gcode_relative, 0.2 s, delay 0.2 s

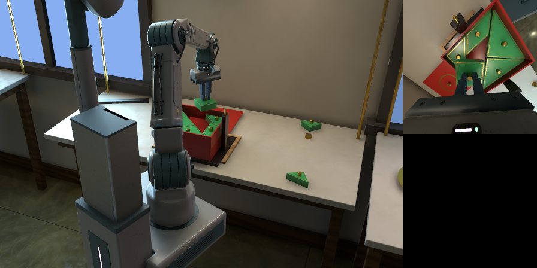R 539 267 199, 0 0 -100, -95 33 0, 13. Base. Camera -670 -735 939, 66 56 -50, 65 -76 0

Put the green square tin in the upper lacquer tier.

G91 G1 X-0.8 Y0.9 Z-5.2 A0.2 B0.1 C0.1 S0.0
